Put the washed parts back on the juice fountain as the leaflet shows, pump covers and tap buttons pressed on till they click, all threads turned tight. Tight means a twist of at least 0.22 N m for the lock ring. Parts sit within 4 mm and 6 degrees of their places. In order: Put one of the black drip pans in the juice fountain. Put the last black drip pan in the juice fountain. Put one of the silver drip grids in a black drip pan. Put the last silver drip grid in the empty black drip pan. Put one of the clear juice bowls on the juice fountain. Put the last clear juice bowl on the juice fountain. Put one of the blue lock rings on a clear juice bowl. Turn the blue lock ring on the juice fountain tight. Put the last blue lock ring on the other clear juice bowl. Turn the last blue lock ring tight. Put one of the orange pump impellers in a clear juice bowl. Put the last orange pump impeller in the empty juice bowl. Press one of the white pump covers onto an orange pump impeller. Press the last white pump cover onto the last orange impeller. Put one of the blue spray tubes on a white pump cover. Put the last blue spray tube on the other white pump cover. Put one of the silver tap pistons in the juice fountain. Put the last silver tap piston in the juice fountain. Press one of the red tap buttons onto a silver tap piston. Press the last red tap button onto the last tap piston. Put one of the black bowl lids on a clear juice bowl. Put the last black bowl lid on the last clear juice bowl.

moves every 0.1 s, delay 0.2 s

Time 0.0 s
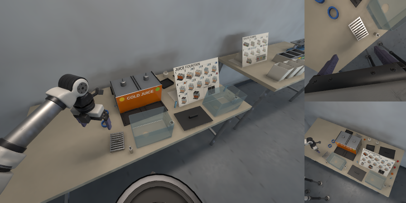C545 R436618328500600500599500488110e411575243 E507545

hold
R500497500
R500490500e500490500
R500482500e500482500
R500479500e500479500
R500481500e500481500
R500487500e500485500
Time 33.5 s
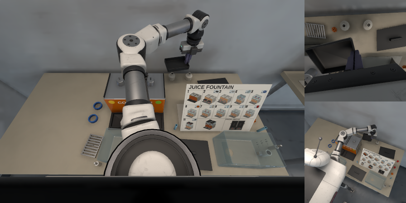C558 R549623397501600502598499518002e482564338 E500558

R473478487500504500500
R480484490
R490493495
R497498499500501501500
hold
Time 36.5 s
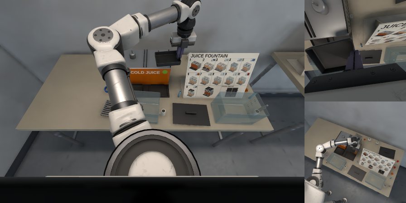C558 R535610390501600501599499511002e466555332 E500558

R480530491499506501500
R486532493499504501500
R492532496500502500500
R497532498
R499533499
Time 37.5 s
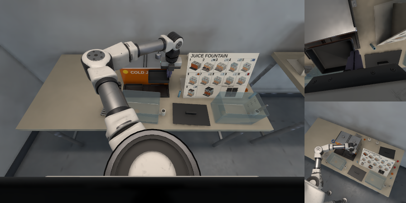C558 R524643385501600501600499501002e455570328 E500558

R500533500
R500532500
R500532501
R500530500
R500524500
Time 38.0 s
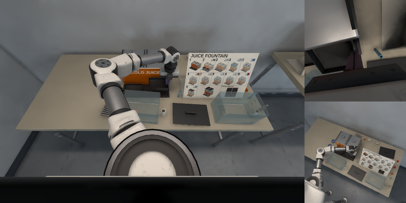C558 R524661385501600501600499501002e456579329 E500558

R500513500
R500504500
hold
hold
R499501501505501504500
R498504502510501507500
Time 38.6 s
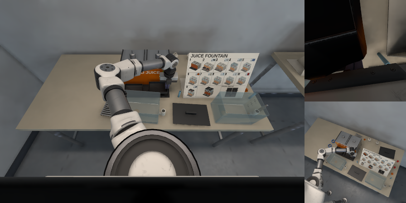C558 R524670385501600501600499501002e458585329 E500558

R499505501509500506500
R499505500505500504500
R499506500502500502500
R500506500
R500504500
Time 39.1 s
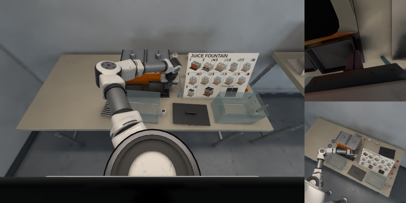C558 R524672386492599513600508500002e459583330 E500558

R500502500
R500501500
hold
hold
R502500498
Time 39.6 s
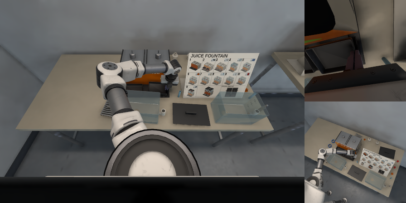C558 R524674386492599513600508500002e459584330 E500558

R503500496
R504500496
R503500497
R502502497496500497500
R501504498492500495500
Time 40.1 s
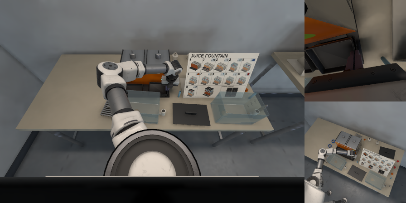C558 R525674385492599514600508500002e459584330 E500558

R500505498491499495500
R500505498492499495500
R500505499495500497500
R500505499
R500503499
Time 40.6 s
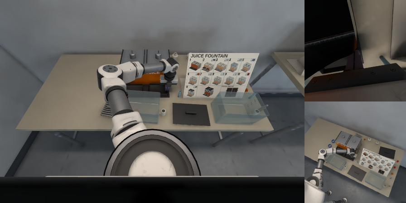C558 R525676385500600502600500500002e459587330 E500558

hold
hold
R500501499
R500500499500500500515
hold
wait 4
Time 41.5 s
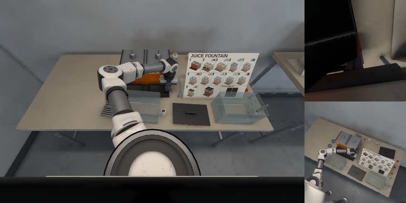C558 R525676385500600502600500500002e459587330 E500558

hold
hold
R500485500500500500503
R498471500500499500500
R485466499500495500500
R470469497499489500500e473486486
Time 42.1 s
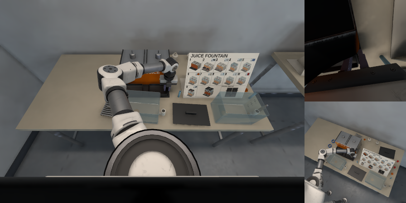C558 R525674385500600501600500500020e459586330 E500558

R457476497499485500500
R451483496500483500500
R449485495500482500500
R449485494500482500500
R448486495500481500500
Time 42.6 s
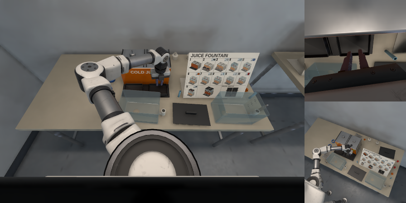C558 R507659384499600501598500521020e445578322 E500558

R448486495499481500500
R448486495499482500500
R448486495500482500500
R448486494500482500500
R449486492500481500500
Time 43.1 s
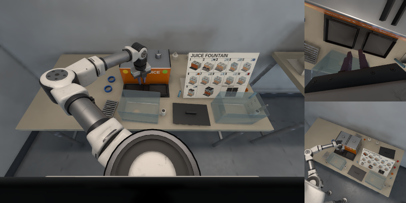C558 R479651380500600501584500553020e429572307 E500558

R450488487500480500500
R452490481500480500500
R455492474500481500500
R459495467499481500500e482498459
R463500462499481500500e484500458
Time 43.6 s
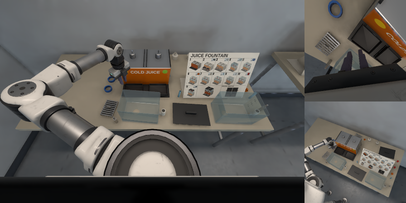C558 R451644374500600501559499580020e419567291 E500558

R467506460500482500500e486499455
R472516463500484500500
R477526469500487500500
R484536479499491500500
R491540488499495500500
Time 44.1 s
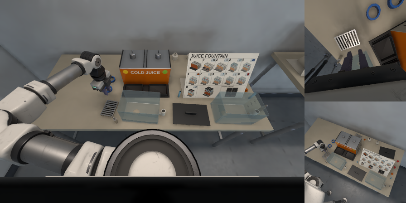C558 R432646354500600501529499596020e411567268 E500558

R496536495500498500500
R499527498
R500514500
R500505500
hold
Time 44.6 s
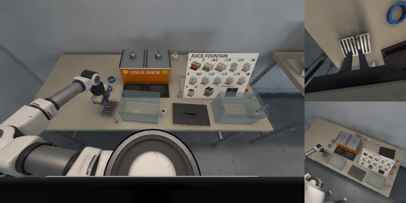C558 R427665347500600500520500598020e410576264 E500558

hold
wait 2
R500499500
hold
hold
R500500501
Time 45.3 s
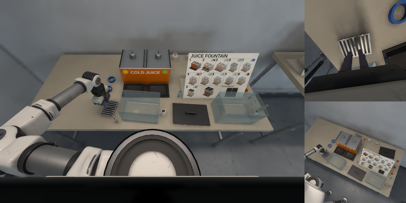C558 R427666347500600500520500598020e410577264 E500558

hold
R500500500
R500506500500499500500
R500517500
R500524501
R500524500
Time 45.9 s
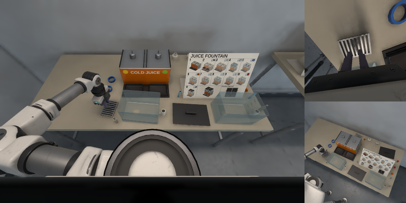C558 R427667348500600500519500598020e410577264 E500558

R500517500
hold
R500501500
R500500500500500500480
hold
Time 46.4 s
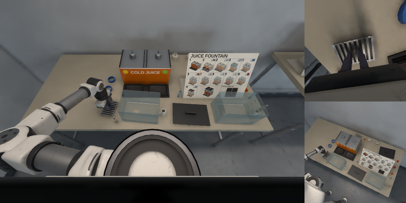C558 R427676348500600500519500598020e411583266 E500558

hold
hold
hold
hold
hold
hold
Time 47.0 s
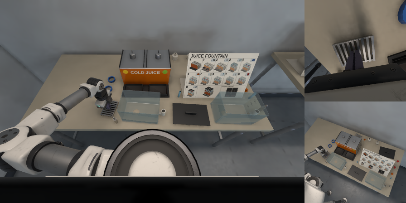C558 R427676348500600500519500598003e411583266 E500558

R500489500
R500478500
R500469500
R500467500e498483494
R500471500e499486496
R500479500e499491497
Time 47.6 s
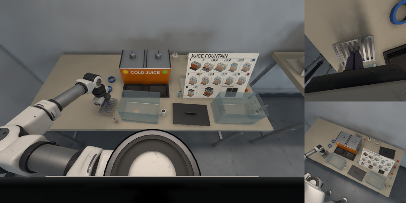C558 R427666348500600501519500598003e410578265 E500558

R500488500
hold
hold
hold
hold
hold
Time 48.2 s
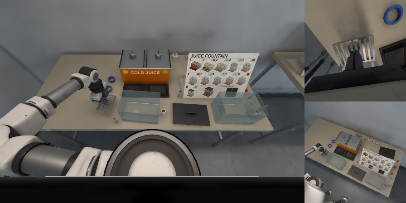C558 R427659348500600500519500598003e410573263 E500558

R501494509500506500500
R501486519500513500500
R502479529500519500500
R503474537500524501500
R505472541500527501500
R508472541500529500500
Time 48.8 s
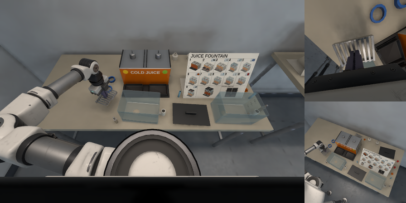C558 R428652357500600500540500591003e411571270 E500558

R514475536500529500500
R521479531501529500500
R530485526501530500500
R538491520500530500500
R545498515500529500500
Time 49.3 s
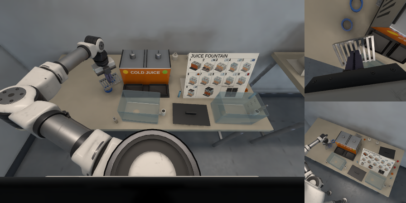C558 R435639377500600501582500557003e417567288 E500558

R547506511500527500500
R541516508501522500500
R531523505501517500500
R520528503500512500500
R513530502500507500500
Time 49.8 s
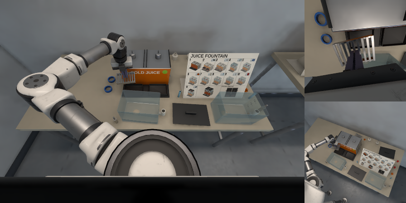C558 R458642384500600501599500511003e424568300 E500558

R508531502500504500500
R504532501500502500500
R502529500
R501525499
R500514500
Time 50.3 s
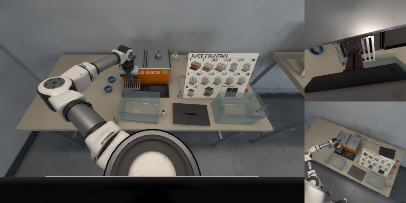C558 R464659385500600501600500500003e428577305 E500558

R499504500
hold
hold
R502505501
R503511501
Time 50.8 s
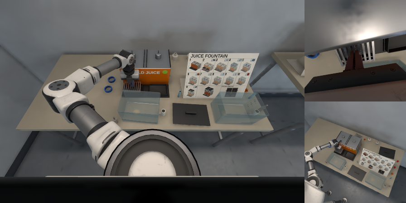C558 R464665385500600501600500501003e428581305 E500558

R502511500500501500500
R501508500
R500508500
R500509500
R500511500
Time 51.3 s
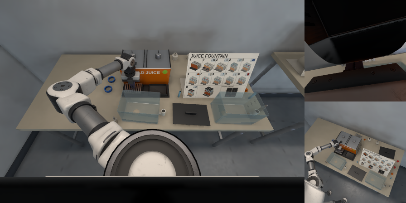C558 R464669385500600501600500500003e429583306 E500558

R500512500
R500508500
hold
hold
R500501500
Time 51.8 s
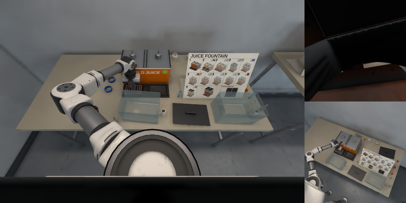C558 R464674385500600501600500500003e430585307 E500558

R500500500500500500515
hold
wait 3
R500499500
hold
hold
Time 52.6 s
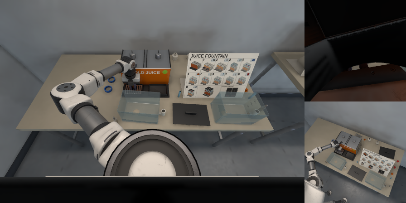C558 R464674385500600501600500500018e430585307 E500558

hold
R500487500
R500474500500498500503e496491497
R500464501499491500500e496484497
R500460502498482499500e498481500
R500461503496471499500
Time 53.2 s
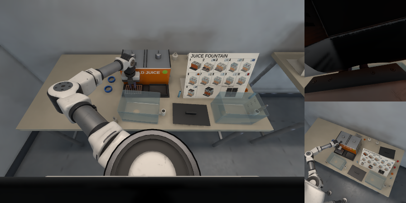C558 R464668385500600501600500501018e429583306 E500558

R500464504495462498500
R500465505495459497500
R500465505495459497500
R501465505495459496500
R501466505496460495500
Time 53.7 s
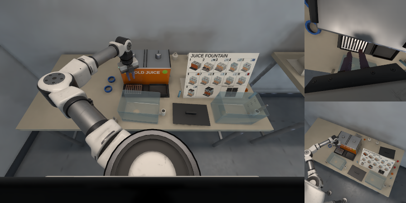C558 R464647387504600495584499555021e429573307 E500558

R500470505497464496500
R501475505498469496500
R501481504499477497500
R500487503500484498500
R500494502500492499500
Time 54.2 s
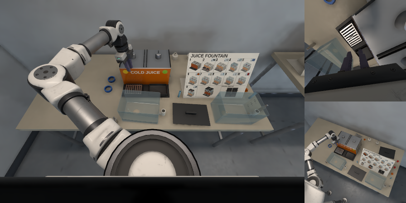C558 R465629390516599495528500596021e429566307 E500558

R500498501
R500500500500500500500
hold
B501500500
B506497500
B515491500
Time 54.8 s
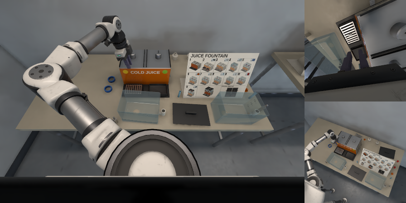C558 R465626391518598498513500599021e429565306 E500558

R501501501 B525484500
B535478500
B543473500
B549470500
B552468500
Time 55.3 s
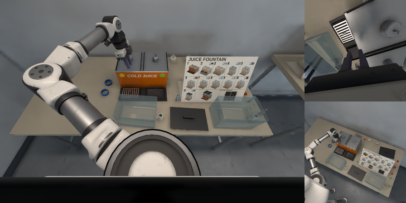C558 R465626391518598498514500599021e429565306 E500558

B554466500
B554466501
B552468501
B547471500
B541475500
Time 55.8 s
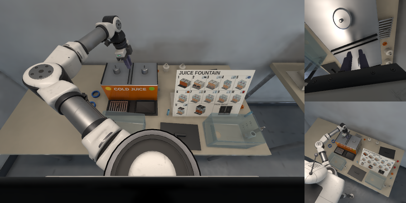C558 R465626391518598498514500599021e428565306 E500558

B533480500
B523485500
B513492500
hold
hold
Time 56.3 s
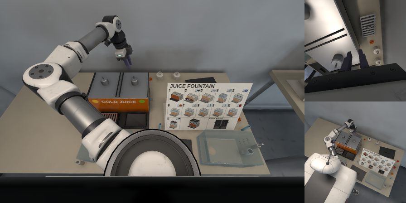C558 R465626390518598497514500599021e428564305 E500558

hold
hold
hold
hold
hold
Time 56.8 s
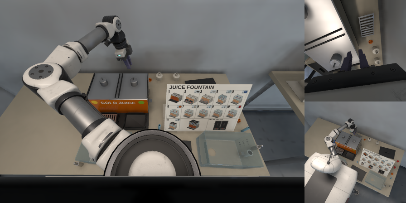C558 R465626391518598498514500599021e428565306 E500558

R500495503500495500500
R500494506500488500500
R500505511500478500500
R501520515500468500500
R501530518500461500500
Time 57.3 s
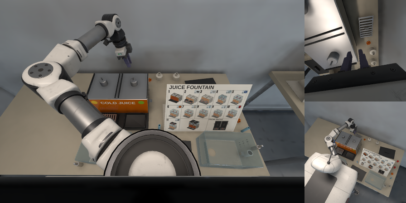C558 R465625393518598500501500600021e429564306 E500558

R500533520501458500500
R499534520501457500500
R499534520500456500500
R499533520500456500500
R498533519501458500500
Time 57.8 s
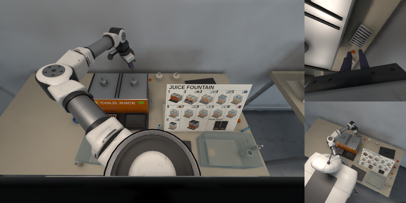C558 R465641403513598512432500573021e431568309 E500558

R498534516501464500500
R499534512501473500500
R500531506501484500500
R500525502500493500500
R500514500
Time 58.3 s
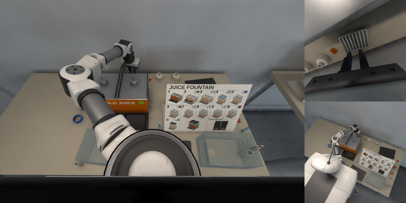C558 R464660411503598518401500517021e438575317 E500558

hold
R500500500
hold
R500502500
R500512500
R500522501500501500500
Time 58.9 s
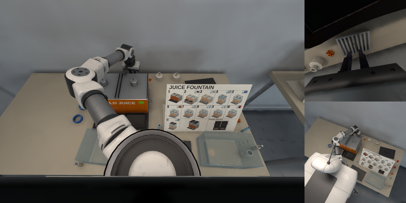C558 R464665411502598518401500514021e440579318 E500558

R500525501
R500521501
R500512500
R500504500
hold
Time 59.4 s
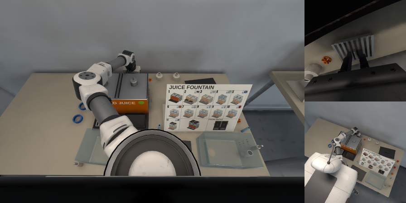C558 R464676412503598518401500515021e442585319 E500558

R500500500500500500479
hold
hold
hold
hold
hold
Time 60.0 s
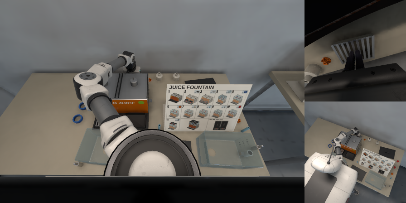C558 R464676412502598518401500515004e442585319 E500558

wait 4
R500500499
hold
hold
hold
R500490500
R500479500
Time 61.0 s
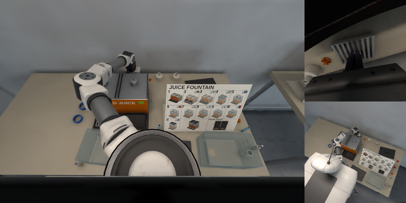C558 R464676411502598518401500515003e442585319 E500558

R499469500
R499466500
R500471500
R501479500
R500489500
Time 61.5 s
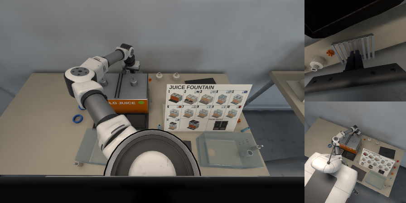C558 R464663412502598518401500515003e440579318 E500558

hold
hold
hold
R500485500
R500469500
R501455500
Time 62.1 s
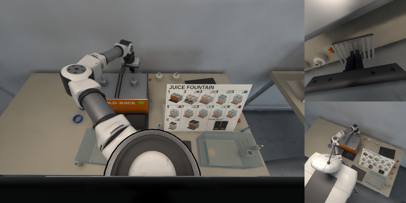C558 R464659411503598518401500515003e439575317 E500558

R503449500500502500500
R509447499500508500500
R516450498500515500500
R525462498500522500500
R532477497500527500500
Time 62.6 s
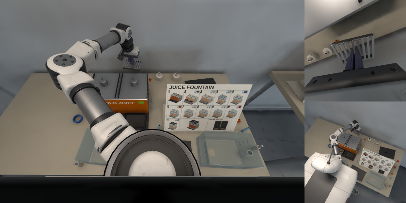C558 R466635411503598519402500520003e438563315 E500558

R534490497500530500500
R533497497500530500500
R534499496500530500500
R534500496500530500500
R533501496499530500500
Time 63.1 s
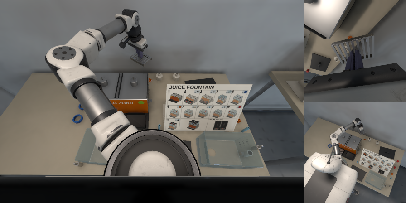C558 R482624410512598515424499565003e441560318 E500558

R532501496499530500500
R530502494500530500500
R528504493500530500500
R525507492500530500500
R523509491500530500500
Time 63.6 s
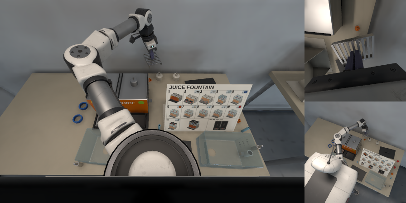C558 R500624407517598505471500596003e448563324 E500558

R521511490500530500500
R518512489500530500500
R515515487500530500500
R513517486500530500500
R511519485499530500500
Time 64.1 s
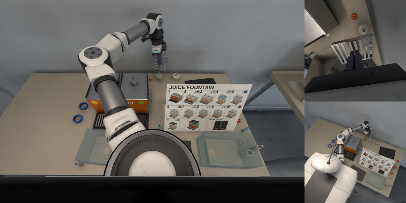C558 R512629402517598495528500596003e455568328 E500558

R509521485500530500500
R507523484500530500500
R504524482500530500500
R502526482500530500500
R502527482500530500500
